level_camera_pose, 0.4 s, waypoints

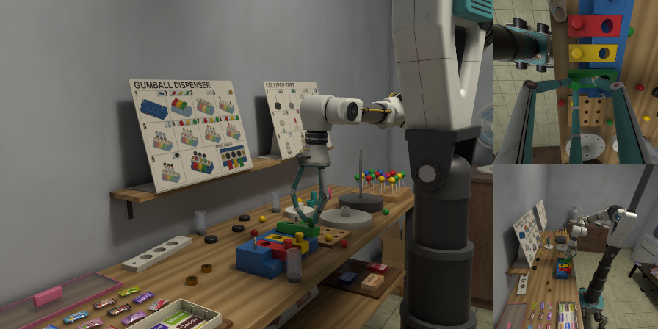R 163 328 1069, -7 100 -1, -40 -2 92, 16, tips 0 -14 198, 12 7 199, -12 7 200. Base. Camera 1235, -1 16 99, 100 4 0
R541582517493600499460498592016t500500500i500500500m500500500 B500500500

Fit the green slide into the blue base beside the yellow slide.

R539587516501599511459491591001t500511496i483490493m519490492
